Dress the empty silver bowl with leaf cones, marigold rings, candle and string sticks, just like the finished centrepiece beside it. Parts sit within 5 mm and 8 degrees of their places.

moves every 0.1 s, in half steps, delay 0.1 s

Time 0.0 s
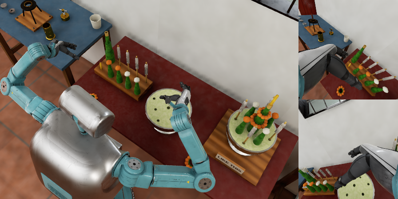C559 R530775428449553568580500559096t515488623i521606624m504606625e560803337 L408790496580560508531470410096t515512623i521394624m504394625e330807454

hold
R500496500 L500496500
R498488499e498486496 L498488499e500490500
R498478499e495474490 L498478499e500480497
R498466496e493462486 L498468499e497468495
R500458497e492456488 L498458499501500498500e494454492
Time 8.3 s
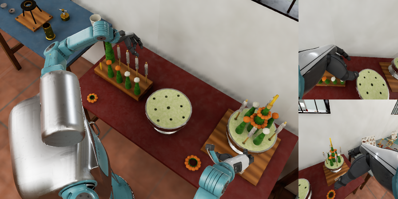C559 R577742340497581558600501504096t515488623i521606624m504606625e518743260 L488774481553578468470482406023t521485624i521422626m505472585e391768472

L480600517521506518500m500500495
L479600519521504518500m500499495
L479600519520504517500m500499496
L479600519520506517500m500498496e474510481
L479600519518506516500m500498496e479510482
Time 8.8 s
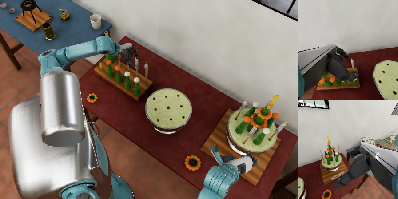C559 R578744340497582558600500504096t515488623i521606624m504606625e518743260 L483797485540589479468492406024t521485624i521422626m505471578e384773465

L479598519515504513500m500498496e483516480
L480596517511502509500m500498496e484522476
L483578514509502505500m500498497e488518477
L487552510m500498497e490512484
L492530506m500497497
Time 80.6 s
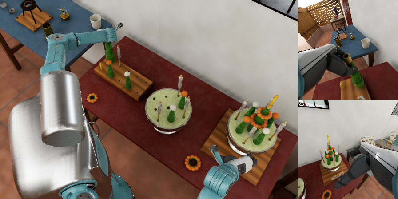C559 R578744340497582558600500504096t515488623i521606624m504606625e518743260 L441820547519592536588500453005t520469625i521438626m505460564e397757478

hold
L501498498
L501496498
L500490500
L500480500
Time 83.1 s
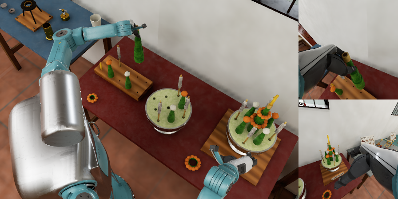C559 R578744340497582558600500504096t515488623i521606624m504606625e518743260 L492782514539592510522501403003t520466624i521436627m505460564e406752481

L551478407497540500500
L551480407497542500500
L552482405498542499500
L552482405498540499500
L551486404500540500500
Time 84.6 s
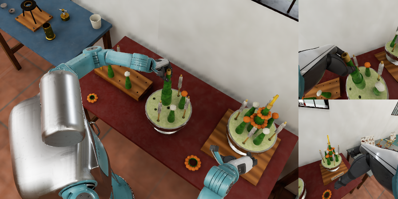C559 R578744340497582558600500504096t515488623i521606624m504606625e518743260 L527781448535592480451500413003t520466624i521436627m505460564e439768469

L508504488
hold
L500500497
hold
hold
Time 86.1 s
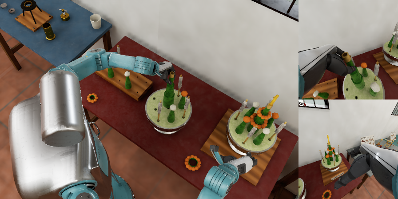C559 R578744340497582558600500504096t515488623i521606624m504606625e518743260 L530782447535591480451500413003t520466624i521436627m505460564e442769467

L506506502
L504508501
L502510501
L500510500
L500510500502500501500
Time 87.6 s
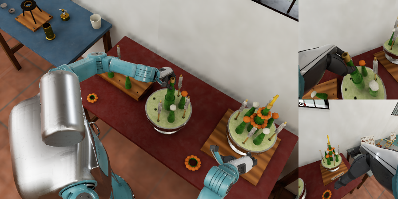C559 R578744340497582558600500504096t515488623i521606624m504606625e518743260 L530788444535592485451504413003t520466624i521436627m505460564e442772465

L500512500
L500510500
L500510500
L500510500
L500510500
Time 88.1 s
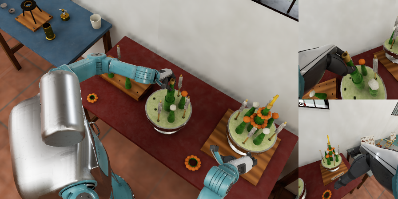C559 R578744340497582558600500504096t515488623i521606624m504606625e518743260 L530792444535592485451504413003t520466624i521436627m505460564e441773465

L500510500e495498503
L500510500
L499508502
hold
L500500500
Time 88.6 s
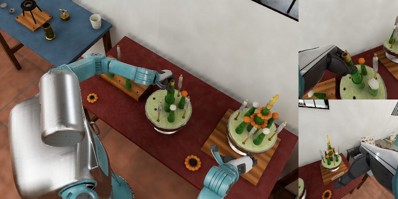C559 R578744339497582558600500504096t515488623i521606624m504606625e518743260 L530793444536592485451505413003t520466624i521436627m505460564e440773465

hold
L500500500
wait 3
Lt503508500i500493500
Lt509520500i500488501
Lt509528502i500485502
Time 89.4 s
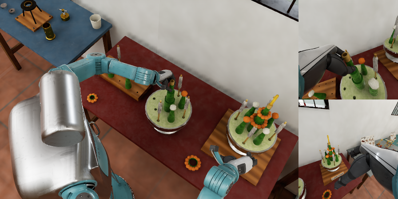C559 R578744340497582558600500504096t515488623i521606624m504606625e518743260 L530793444535592485451504413007t522468624i521433626m505460564e440773465

Lt507525501i500485501
Lt499518501i499485500
Lt495516499i499485499
Lt494515498i500485498
Lt495514497i500485497
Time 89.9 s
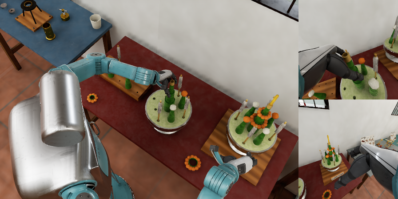C559 R578744340497582558600500504096t515488623i521606624m504606625e518743260 L530793444535592485451504413057t525505625i521406627m505460564e440773465

Li501487496
Li500490497
hold
hold
L502480507
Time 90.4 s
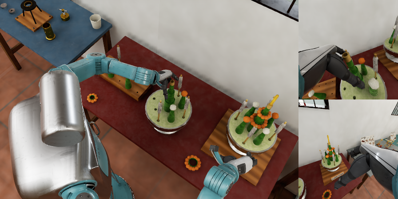C559 R578744340497582558600500504096t515488623i521606624m504606625e518743260 L530793444535592485451504413073t522514623i521392623m505460564e440773465

L505460512500502500500
L515446507498504499500
L526446494498506499500
L540458471498508496500
L549476449497512495500
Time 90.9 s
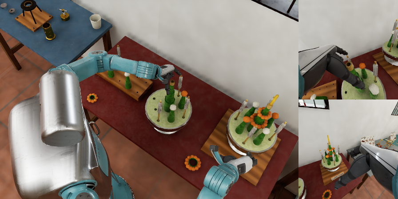C559 R578744340498582558600500504096t515488623i521606624m504606625e518743260 L534782445536592483449504414074t522514622i521391623m505460564e447769464

L551502425494514495500
L550522411494516495500e542512457
L544538406494516495500e532520456
L538550406492516493500e525526456
L530562410492516493500
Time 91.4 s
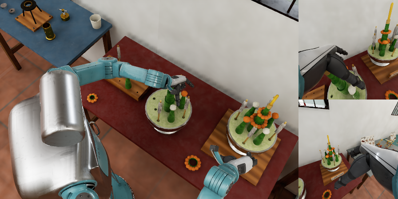C559 R578744340498582558600500504096t515488623i521606624m504606625e518743260 L546786424537589474438502422074t522514622i521391623m505460564e457773453

L526568414492516493500
L521578420494516495500
L520586428494516495500
L519592435494516495500e494532464
L518594439493514496500e494528464
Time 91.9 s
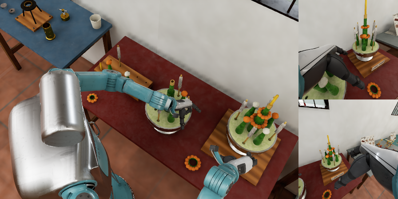C559 R578744340497582558600500504096t515488623i521606624m504606625e518743260 L553805402536586463427501431074t522514622i521391623m505460564e458782442

L515592442494510498500e497526458
L514586446495508496500e501524453
L511566459e501518462
L508542475
L505522488
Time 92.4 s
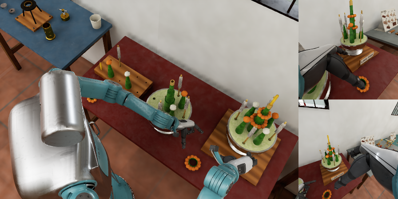C559 R578744340497582558600500504096t515488623i521606624m504606625e518743260 L557826389535584458422500437074t522514622i521391623m505460564e458787432

L502512494
hold
L500502500
hold
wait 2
R500504500 L500504500e498508496
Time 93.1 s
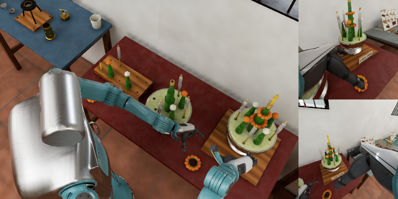C559 R578744340497582558600500504096t515488623i521606624m504606625e518743260 L557828387535584458422500437074t522514622i521391623m505460564e458787431

R500514500e501510498 L500514500e492528482
R502526501e503522497 L500528500e487550473
R502538501e504532495 L500542500e485564469
R502550501e502542494 L500552500e485570469
R500558500e501546493 L500556500500500500500e486568467
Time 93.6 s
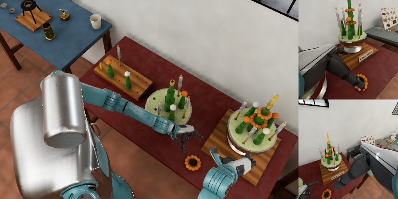C559 R578750340498582558600500504096t515488623i521606624m504606625e518750259 L557835387535584457422500437074t522514622i521391623m505460564e455800425

R501550498e502544494 L498548499e491560477
R501542498e505540497 L500542500500500500500e494554482
R500540500e507540498 L501542498e496554483
R499544502e507542498 L500544500e496556483
R500544500e507544498 L500544500e496556483
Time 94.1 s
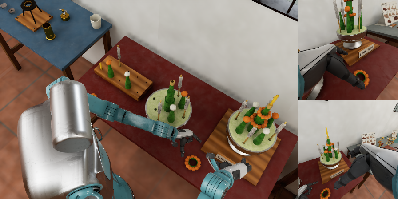C559 R578764340497582558600500504096t515488623i521606624m504606625e519761257 L557848387534584457422500437074t522514622i521391623m505460564e453815419

R500542500e507544498 L500542500e496554483
R500540500e507542498 L500542500e496554483
R500544500e507542498 L500544500e494554479
R500544500e507542498 L500542500e495554478
R500542500e507542498 L500542500e495554478
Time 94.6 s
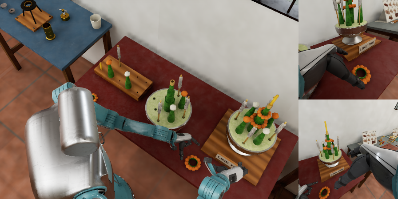C559 R578775340497582558600500504096t515488623i521606624m504606625e521772257 L557860387534584457422500437074t522514622i521391623m505460564e451829415

R498536499e507542498 L500536500e495554475
R498528499e508538499 L500530500e497552473
R498516499e507526501 L500516500e496536470
R498504499 Le497516476
hold
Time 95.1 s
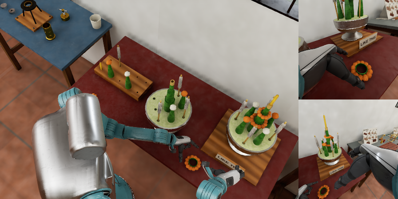C559 R578781340498582558600500504096t515488623i521606624m504606625e522780256 L557865387535583457422500437074t522514622i521391623m505460564e451839408

hold
hold
hold
L506508490e508496507
L514516483e517492514
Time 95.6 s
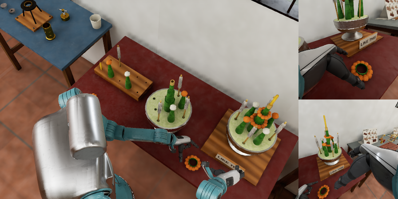C559 R578781339498582558600500504096t515488623i521606624m504606625e522780256 L557866387535584457422500437074t522514622i521391623m505460564e451839408

L522528477e527488518
L525538474e533484517
L521546476e529484515
L516546482e525486511
L509538489e516492509
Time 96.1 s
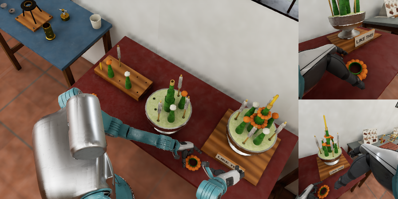C559 R578781339498582558600500504096t515488623i521606624m504606625e522780256 L563876381535584457422500437074t522514622i521391623m505460564e458835412

L504524495e509494508
L500512500e505496510
L500504500e505496510
hold
L500502500
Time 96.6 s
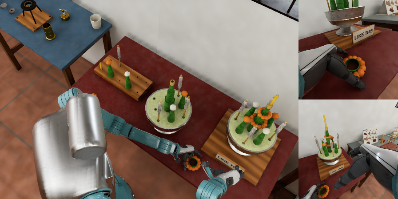C559 R578781340497582558600500504096t515488623i521606624m504606625e522780256 L563879380535584457422500437074t522514622i521391623m505460564e460834414

hold
hold
Lt500491502i501502501
Li501509503
hold
Li500507502
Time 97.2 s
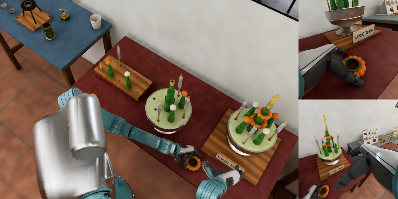C559 R578781340497582558600500504096t515488623i521606624m504606625e522780256 L563879380535584457422500437061t522506624i522399626m505460564e460834414

Lt502498500i500505501
Lt501499500i500505501
Lt500499500i500505501
Lt499500500i500505501
Lt500500499
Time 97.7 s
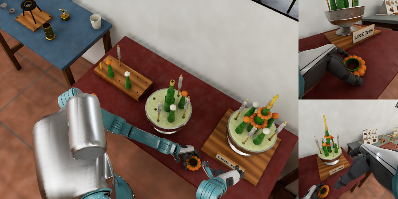C559 R578781340497582558600500504096t515488623i521606624m504606625e522780256 L563879380535584457422500437058t522505624i522405627m505460564e460834414

Lt501499499
Lt503498500i499502500
Lt503497501
Lt503497502
Lt502496501i500500499
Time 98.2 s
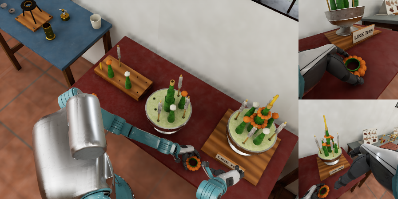C559 R578781339497582558600500504096t515488623i521606624m504606625e522780256 L563879380535584457422500437057t526505624i521406627m505460564e460834414

Lt501496501i500504500
Lt498496501
Lt496497501
Lt495498500
Lt495498500
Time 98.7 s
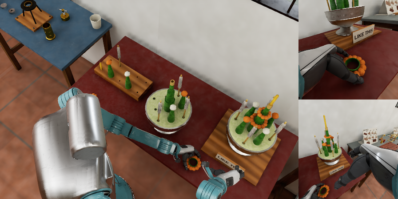C559 R578781340497582558600500504096t515488623i521606624m504606625e522780256 L563879380535584457422500437057t522504625i522405626m505460564e460834414

Lt496498499
hold
hold
Lt502500501
Lt504500501
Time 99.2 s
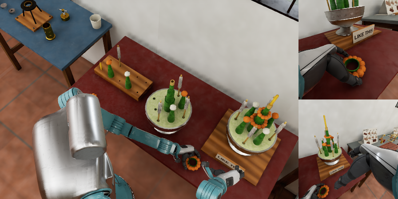C559 R578781340497582558600500504096t515488623i521606624m504606625e522780256 L563879380535584457422500437057t520505624i522406626m505460564e460834414

Lt505499501
Lt505497501
Lt502495501
R500494500 L500494500t499494502e503492508
R499482502e497482500 L500482500t496493501e510476519
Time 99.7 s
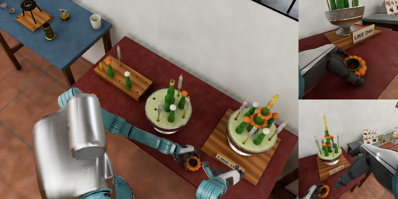C559 R578781339497582558600500504096t515488623i521606624m504606625e522780256 L563879380535584457422500437057t525505625i522406626m505460564e460834414

R497468500e494468500 L503466500t495493501e513454525
R497456500e493458502 L502456501t495492500e510444516
R498446499e495452503 L500446500e502444507
R500448500e495452503 L498448499500500500500e500448503
R500454500e493456502 L500454500e502448504
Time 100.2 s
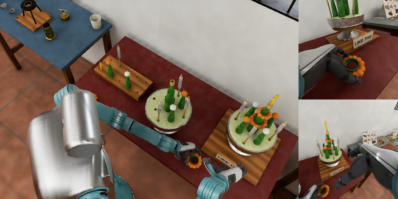C559 R577768339497582558600500504096t515488623i521606624m504606625e521769257 L563866380535583458422500437054t519502624i522405626m505460564e462821418

R500460500e493458502 L502458501e503446505
R500460500e493458502 L500458500e503446505
R500460500e492458501 L500460500e502448501
R500460500e493456499 L499460502e500450497
R500458500e494454500 L500456500e498450496
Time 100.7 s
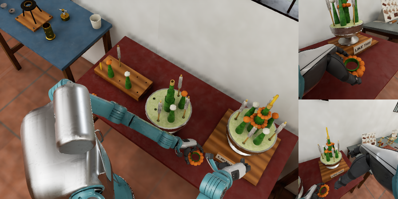C559 R577758339497582558600500504096t515488623i521606624m504606625e520757258 L563856380535584458422500437055t519502624i522405626m505460564e462807418

R500458500e494456500 L500458500e498450496
R502458501e494456500 L500460500e501450498
R502460501e496458502 L500460500e503448503
R502460501e496458502 L500460500e505446504
R500464500e494458500 L500464500e503446500
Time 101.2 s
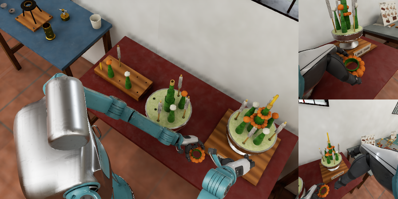C559 R578747340497582558600500504096t515488623i521606624m504606625e518746258 L563845380535584458422500437055t519502624i522405626m505460564e463794418

R501472498e493460496 L500472500e501450493
R501484498e494474498 L500484500e501466493
hold
R502502501
hold
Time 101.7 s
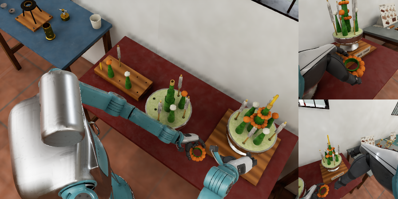C559 R578744340497582558600500504096t515488623i521606624m504606625e517741258 L563842380535584458422500437055t519502624i522405626m505460564e463787417

hold
hold
L492482509
L485466521
L473446538
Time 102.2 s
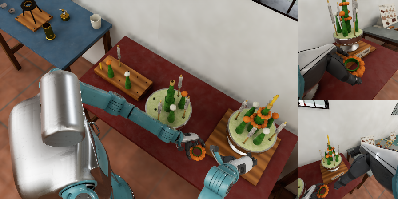C559 R578744340497582558600500504096t515488623i521606624m504606625e517741258 L561837383535584458422501437055t519502624i522405626m505460564e462788421

L467430545500498500500
L461420551500496500500
L459416551499496502500e473492569
L457414553499494502500e477486567
L459414554500494500500e479482561
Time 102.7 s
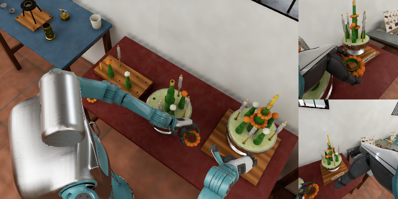C559 R578744340497582558600500504096t515488623i521606624m504606625e517741258 L552819395537583459425500434055t519502624i522405626m505460564e454787438

L459414554500492500500e480482554
L459414554502492501500e483478551
L459414554500492503500e484476549
L459416554499494502500e485472548
L459416554500494500500e487470546
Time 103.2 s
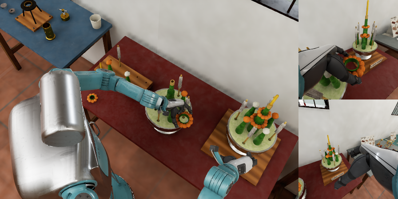C559 R578744340497582558600500504096t515488623i521606624m504606625e517741258 L541797409539583461429500429055t519502624i522405626m505460564e449782451

L459416557500492500500e486468544
L458416559499492502500e486464544
L458420561499492502500
L459428570502492501500
L459438578502492501500
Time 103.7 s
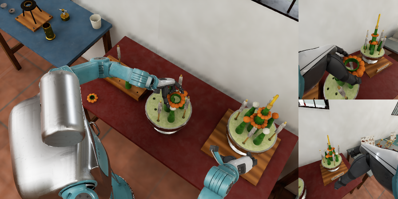C559 R578744340497582558600500504096t515488623i521606624m504606625e517741258 L529775427542584465435501424055t519502624i522405626m505460564e444773463

L459456588500492500500
L459476594500494500500
L463496595500496500500
L468510589e419474536
L478514565e437478525
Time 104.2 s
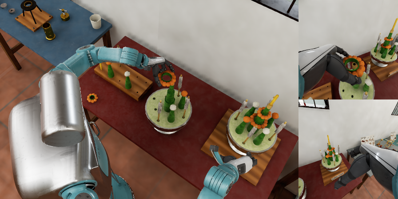C559 R578744340497582558600500504096t515488623i521606624m504606625e517741258 L520772450543584466438500422055t519502624i522405626m505460564e426767474

L486510541500498500500
L493508520
L497506510
L499502504
L497502503
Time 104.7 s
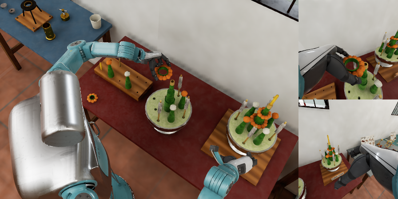C559 R578744340497582558600500504096t515488623i521606624m504606625e517741258 L518773454544583466439500421055t519502624i522405626m505460564e420765476

hold
L500500500
hold
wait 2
L511500491
L523500483
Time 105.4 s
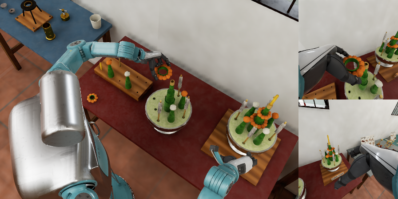C559 R578744340497582558600500504096t515488623i521606624m504606625e517741258 L518773454544584466439500421055t519502624i522405626m505460564e421765475

L533500473498500499500
L539500470497500497500
L536504470494500498500
L529504475494500498500
L521508481495500496500
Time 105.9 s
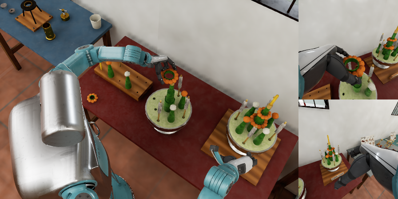C559 R578744340497582558600500504096t515488623i521606624m504606625e517741258 L528774447545582464438498421055t519502624i522405626m505460564e431769471

L515510489
L508516494498500499500
L504518498
L500518500
L500518500
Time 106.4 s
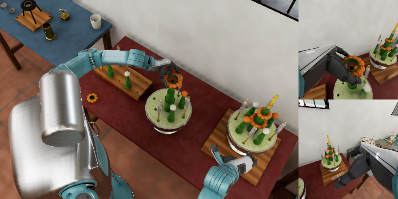C559 R578744340497582558600500504096t515488623i521606624m504606625e517741258 L530778445546581463438498421055t519502624i522405626m505460564e432772469

L500522500
L500528500
L500536500
L500546500
L500552500
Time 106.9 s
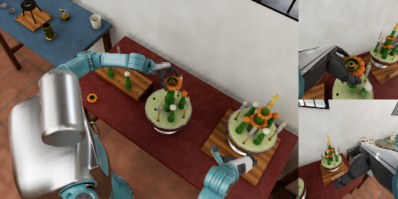C559 R578744340497582558600500504096t515488623i521606624m504606625e517741258 L530785445546581463438498421055t519502624i522405626m505460564e429775468

L500554500
L500550500e483512496
L498544499
L499534502
L500526500
